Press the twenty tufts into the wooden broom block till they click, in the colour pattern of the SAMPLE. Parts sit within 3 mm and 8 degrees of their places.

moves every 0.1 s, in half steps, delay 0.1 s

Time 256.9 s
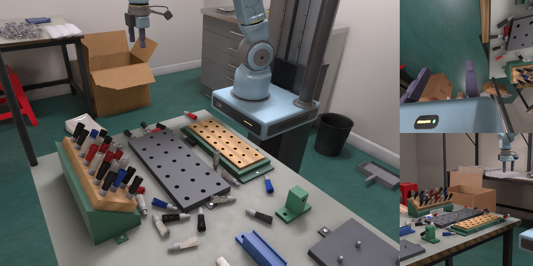C532 R459568487500600500555500417072e528485518

hold
B500503500
B500512500
B500524500
B500536500
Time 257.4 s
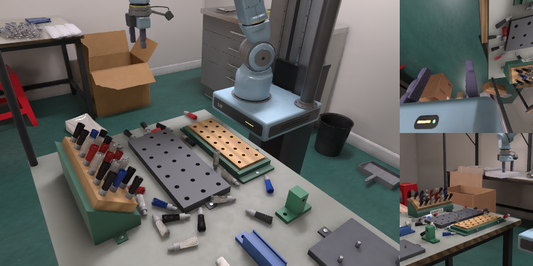C532 R461568484501600500555500417072e529485516

B500547500
B500554500
B500559500
B500561500
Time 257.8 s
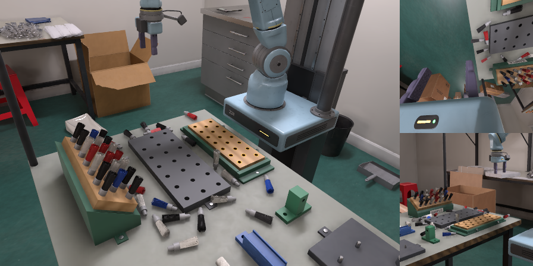C532 R473568467500600500555500417072e540485500

B500562501
B500561501
B500555500
B500549500
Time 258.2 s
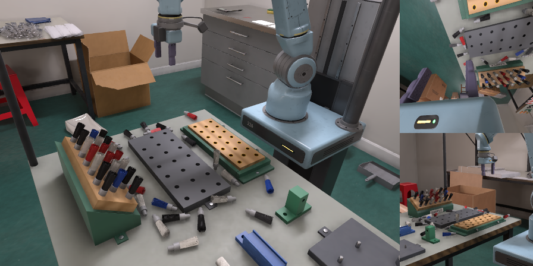C532 R486568446500600500555500417072e555485478

B500541500
B500530500
B500518500
hold
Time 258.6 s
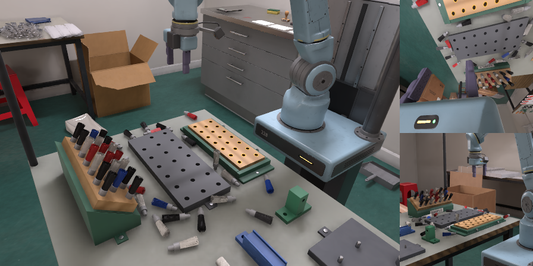C532 R497568431500600500555500417072e565485462

hold
hold
hold
hold
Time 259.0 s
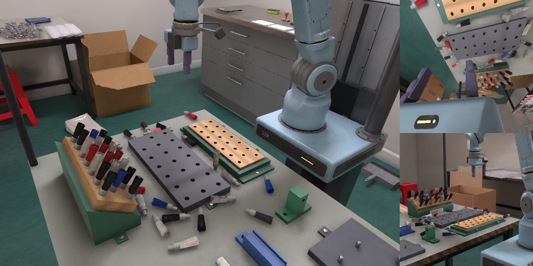C532 R497568431500600500555500417072e566485461

hold
R505494496499506496500
R510488493500514490500
R513490490501522484500
R516494488501528482500
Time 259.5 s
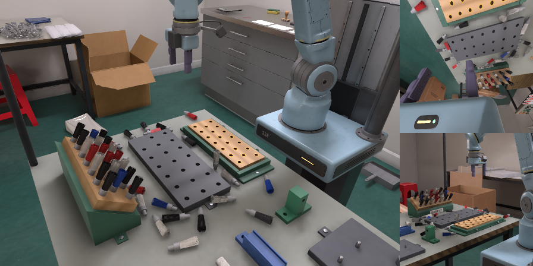C532 R498566430504600500551498414072e565486461

R517498487501530479500
R519498485501530479500
R519500485500530480500
R519500488500530480500
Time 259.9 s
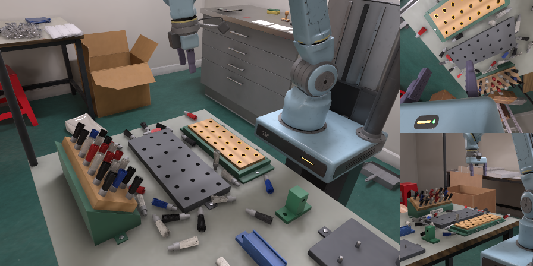C532 R502566427519598498530493405072e562487459

R519500488500532477500
R517500487500530477500
R517500487500530480500
R517500487500530480500
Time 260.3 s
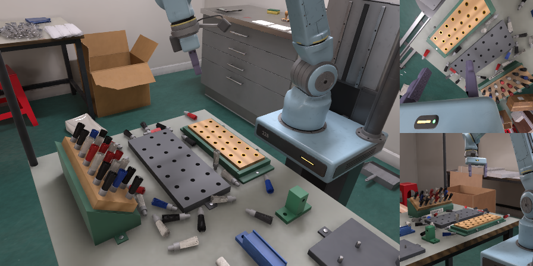C532 R506565424533594492506490401072e559488458

R519500488500530480500
R516500488500528480500
R519500488500530477500
R519500488500530477500
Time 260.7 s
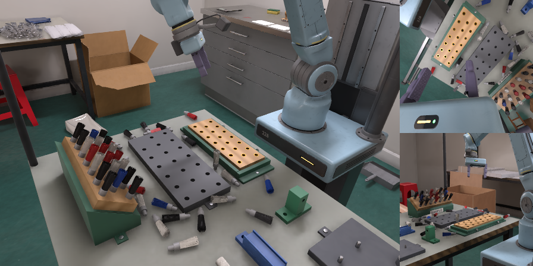C532 R510565421544588484482491402072e557489458

R519500488500530480500
R517500487500530480500
R517500487501530479500
R519502488501530479500
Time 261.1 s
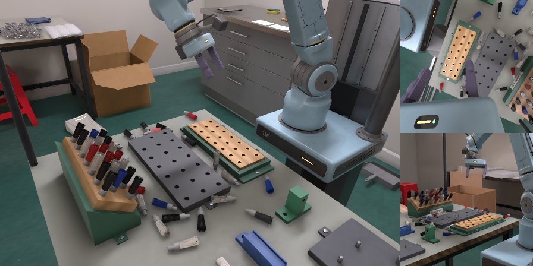C532 R513565419551582474462495408072e556490458

R519506488500530480500
R519512488500530480500
R519524488500530480500
R517534489500530480500
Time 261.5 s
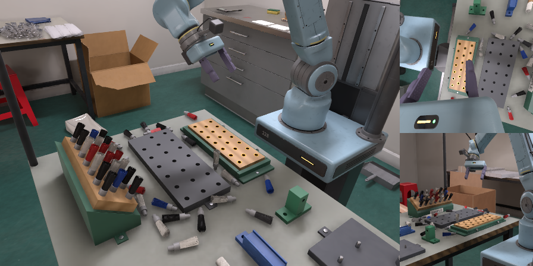C532 R518567415556572460439504421072e556490458

R515540491500526480500
R514544492501522484500
R510540493500516490500
R506530495500510493500
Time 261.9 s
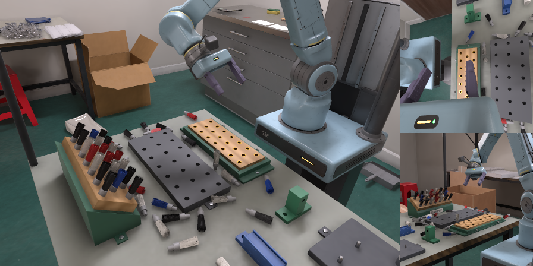C532 R521574413557565450427513433072e553491457

R503516498499506496500
R503506500
hold
R498500501
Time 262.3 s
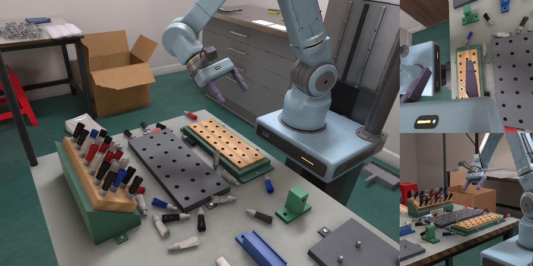C532 R522579412556562446423516438072e551492457

hold
hold
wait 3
R490494493503498508500
R478488484508494517500
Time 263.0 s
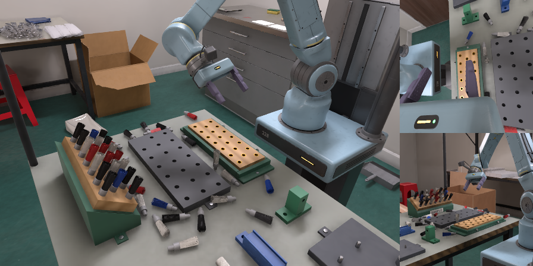C532 R522579413556562446423516438072e551492457

R469488476512492526500
R462494474514490532500
R460498471514490535500
R458500469516490533460
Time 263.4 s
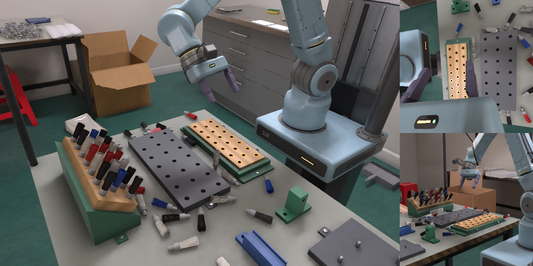C532 R516577408547576454425508435072e554491454

R458500469516490533460
R458500469514490535460
R458500469514490535460
R458500469514488535468
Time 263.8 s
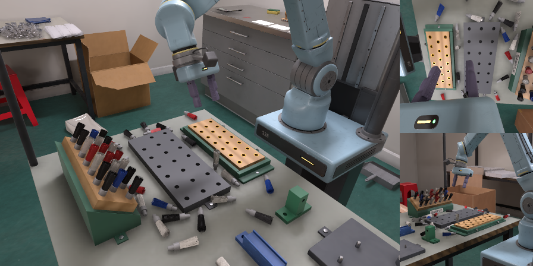C532 R505577401526591468430495428045e556491448

R458504469514488535500
R458508472517490535500
R460520471517490535500
R458534469514490535500
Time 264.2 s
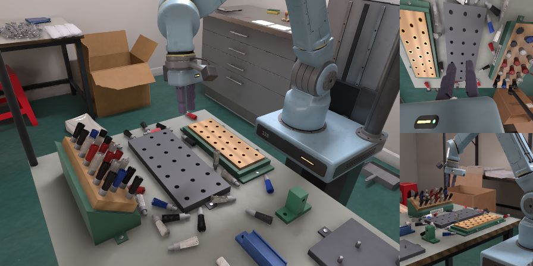C532 R496579394504598481439487422020e558493442

R458550469514490535500
R460562471514490535500
R460568471516490533500
R458570472516490533500
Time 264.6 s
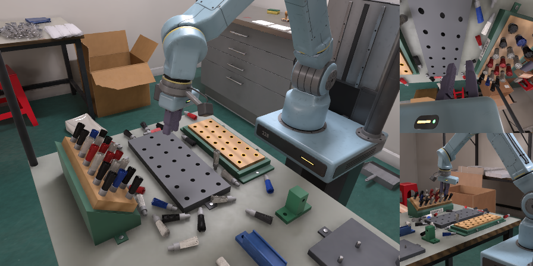C532 R487590388480598491450482415020e557497431

R457570470515490536500
R460566471515490536500
R465556474514490532500
R469550479512492526500
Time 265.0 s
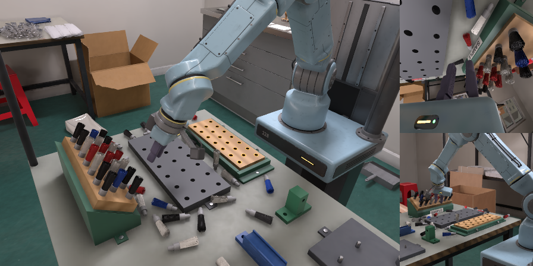C532 R478604381456590499462481410020e557507415

R476542486507494520500
R485534491505496514500
R493520498
hold
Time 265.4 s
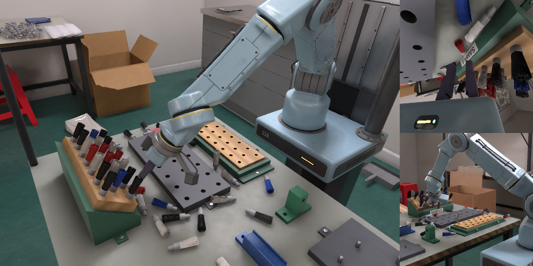C532 R473612378445584502468482407020e559517403

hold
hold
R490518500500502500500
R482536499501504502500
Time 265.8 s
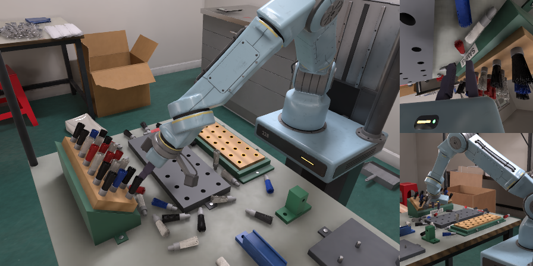C532 R473612378445583502468481407020e559517402

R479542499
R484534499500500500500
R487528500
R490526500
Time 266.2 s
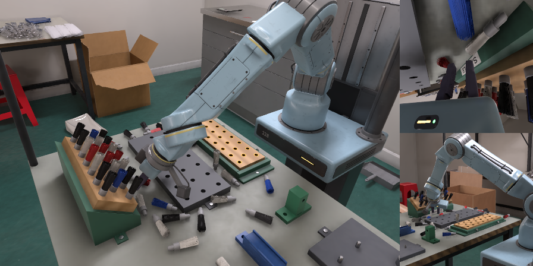C532 R469621378445583503467482407020e555524399

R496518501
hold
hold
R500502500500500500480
